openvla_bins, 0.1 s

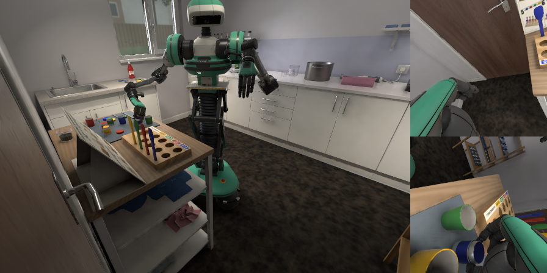R -438 -115 1203, -18 98 7, 88 20 -42, 20, tips 15 22 124, 16 70 125, 6 44 67, -10 40 59, -21 41 54. L 177 -215 879, 3 89 46, 23 -45 86, 96, tips 15 12 123, 21 -106 124, 4 -106 125, -13 -107 122, -28 -104 102. Base. Camera 1347, -3 -89 -46

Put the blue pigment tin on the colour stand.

134 126 116 128 129 129 14 128 128 128 128 128 128 128 128 128 128 129 127 128 128 128 128 128 128 128 128 128 255 128 128 128 128 128 128 128 128 128 128 128 128 128 128 128 128 128 128
